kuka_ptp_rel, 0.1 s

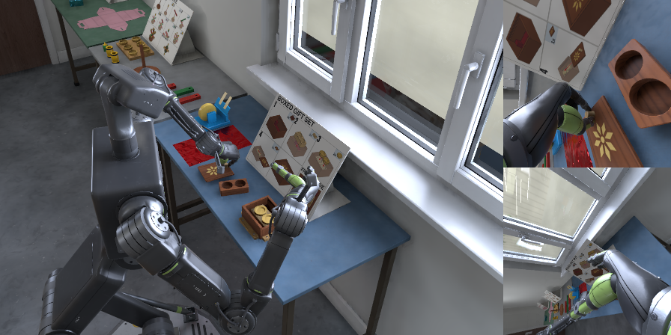R joints 37 19 0 120 -101 85 -85, 444 -73 410, -15 99 3, 88 15 -44, 96, tips 15 -12 123, 21 106 124, 4 106 125, -13 107 122, -28 104 102. L joints 70 82 -111 122 16 -69 74, 350 453 29, -13 43 -89, -98 -22 4, 2, tips 15 -35 124, 16 -59 125, 6 -45 63, -10 -42 56, -21 -38 54. Torso joints 389. Base. Camera 106 -1071 1268, 17 76 -63, 97 -22 0

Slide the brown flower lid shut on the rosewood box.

R: PTP_REL {A1 0.00, A2 0.00, A3 0.00, A4 -0.05, A5 0.01, A6 -0.01, A7 -0.04}
L: PTP_REL {A1 1.01, A2 0.49, A3 1.22, A4 2.69, A5 0.74, A6 -0.93, A7 -2.25}
L: GRIP(0.0)
